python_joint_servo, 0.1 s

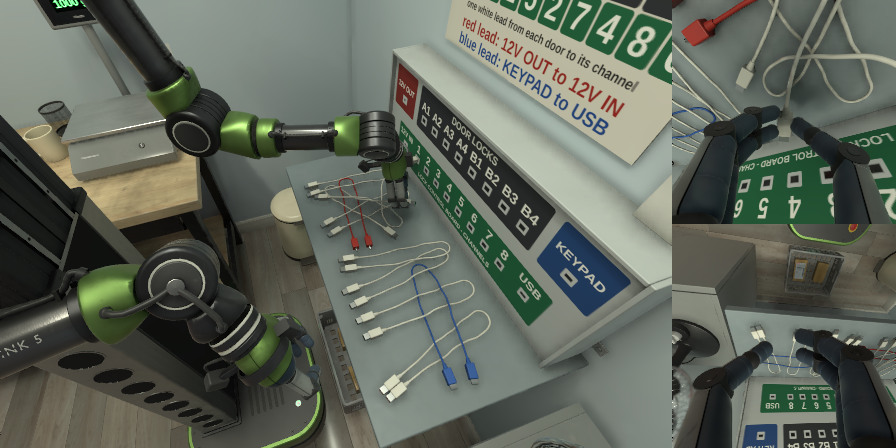R joints -9 -51 140 -42 -71 -77, 248 -261 166, 36 8 -93, -21 98 0, 23, tips 0 -21 146, 12 20 147, -12 20 147. L joints -22 9 83 -35 -70 -91, 571 66 74, 20 -21 -96, 59 81 -5, 10, tips 0 15 145, 12 -12 147, -12 -12 146. Torso joints 822. Base. Camera 267 -428 657, 16 62 -76, 95 -30 -5
right.servo_j([-0.164, -0.889, 2.441, -0.728, -1.241, -1.344])
right.gripper.move(0.023)
right.move_thumb(0.000, -0.021, 0.146)
right.move_index(0.012, 0.020, 0.147)
right.move_middle(-0.012, 0.020, 0.147)
left.servo_j([-0.388, 0.150, 1.448, -0.604, -1.229, -1.597])
left.gripper.move(0.010)
left.move_thumb(0.000, 0.015, 0.145)
left.move_index(0.012, -0.012, 0.147)
left.move_middle(-0.012, -0.012, 0.146)
torso.move(0.822)
base.move(0.000, 0.000, 0.000)

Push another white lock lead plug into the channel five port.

right.servo_j([-0.162, -0.888, 2.440, -0.728, -1.240, -1.345])
left.servo_j([-0.385, 0.285, 1.326, -0.661, -1.497, -1.261])
left.gripper.move(0.000)
left.move_thumb(0.000, -0.003, 0.137)
left.move_index(0.012, 0.002, 0.140)
left.move_middle(-0.012, 0.001, 0.141)
